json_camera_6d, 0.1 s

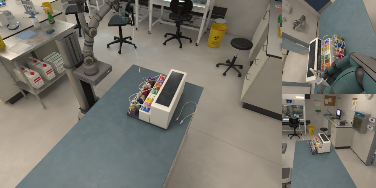R -92 -630 1388, 95 29 -14, -30 95 -5, 8, tips 14 28 104, 20 49 106, 6 49 105. Base. Camera 1977, -1 -69 -72
{"arm": {"position": [-0.092, -0.630, 1.388], "rotation": [-0.115, -0.090, -0.989, -0.299, 0.953, -0.052], "gripper": 0.008, "thumb": [0.014, 0.028, 0.104], "index": [0.020, 0.049, 0.106], "middle": [0.006, 0.049, 0.105]}, "base": [0.000, 0.000, 0.000]}

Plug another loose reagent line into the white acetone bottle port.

{"arm": {"position": [-0.090, -0.630, 1.388], "rotation": [-0.115, -0.091, -0.989, -0.299, 0.953, -0.053], "gripper": 0.000, "thumb": [0.015, 0.044, 0.099], "index": [0.018, 0.041, 0.103], "middle": [0.005, 0.041, 0.101]}, "base": [-0.008, -0.006, 0.000]}
